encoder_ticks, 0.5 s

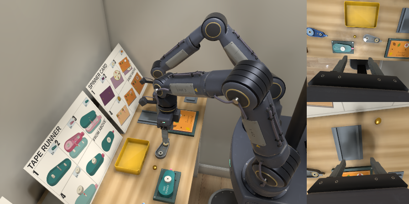R joints -10 47 -17 87 -11 48 5, 531 -222 59, -1 0 -100, 0 -100 0, 76. L joints -27 26 -3 100 -19 64 31, 425 87 206, -1 1 -100, -5 -100 -1, 64. Torso joints 512. Base. Camera 257 795 955, 23 -74 -63, -97 -25 -5
1936,2578,1853,3040,1927,2591,2108,76,1740,2345,2009,3191,1832,2771,2403,64,512,0,0,2048

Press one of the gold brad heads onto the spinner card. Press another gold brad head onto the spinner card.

2065,2742,1883,2655,1951,2770,1996,38,1839,2530,1982,3160,1801,2585,2329,39,512,0,0,2048
